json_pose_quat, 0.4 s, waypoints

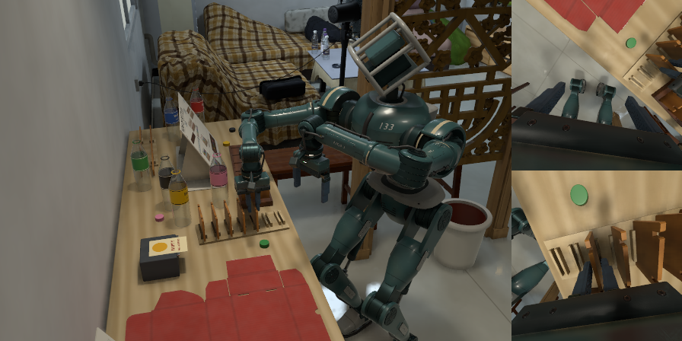R 486 -176 75, 0 0 -100, 92 -40 0, 18. L 413 26 206, 0 0 -100, 0 -100 0, 110. Base. Camera 1281 943 971, -51 -71 -48, -80 60 -4
{"right": {"position": [0.486, -0.176, 0.075], "rotation": [0.001, -0.836, -0.548, 0.001], "gripper": 0.018}, "left": {"position": [0.413, 0.026, 0.206], "rotation": [0.000, 1.000, 0.001, 0.000], "gripper": 0.110}, "base": [0.000, 0.000, 0.000]}

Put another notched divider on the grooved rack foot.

{"right": {"position": [0.486, -0.175, 0.075], "gripper": 0.000}, "left": {"position": [0.413, 0.025, 0.206]}}
